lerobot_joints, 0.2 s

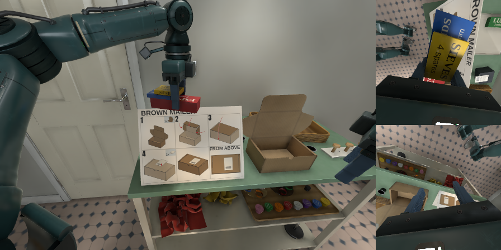R joints 136 44 -123 103 123 -77 -13, 451 -196 271, 7 13 -99, -87 49 0, 70. L joints 128 37 -108 80 118 -100 -42, 494 221 340, 0 1 -100, 99 13 1, 49. Torso joints 406. Base. Camera 113 35 508, 79 33 -51, 38 -92 0
{"right_j1.pos": 135.6, "right_j2.pos": 44.3, "right_j3.pos": -123.4, "right_j4.pos": 102.6, "right_j5.pos": 122.6, "right_j6.pos": -77.1, "right_j7.pos": -13.3, "right_grip.pos": 64, "left_j1.pos": 127.5, "left_j2.pos": 36.7, "left_j3.pos": -108.3, "left_j4.pos": 79.9, "left_j5.pos": 117.6, "left_j6.pos": -100.5, "left_j7.pos": -41.8, "left_grip.pos": 45, "t1.pos": 406.3, "forward.pos": 0.0, "left.pos": 0.0, "turn_left.pos": 0.0}

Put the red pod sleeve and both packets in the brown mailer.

{"right_j1.pos": 135.6, "right_j2.pos": 44.2, "right_j3.pos": -123.4, "right_j4.pos": 102.6, "right_j5.pos": 122.6, "right_j6.pos": -77.0, "right_j7.pos": -13.2, "right_grip.pos": 64, "left_j1.pos": 127.5, "left_j2.pos": 36.7, "left_j3.pos": -108.3, "left_j4.pos": 79.9, "left_j5.pos": 117.6, "left_j6.pos": -100.5, "left_j7.pos": -41.8, "left_grip.pos": 37, "t1.pos": 406.3, "forward.pos": 2.5, "left.pos": -7.0, "turn_left.pos": 0.5}
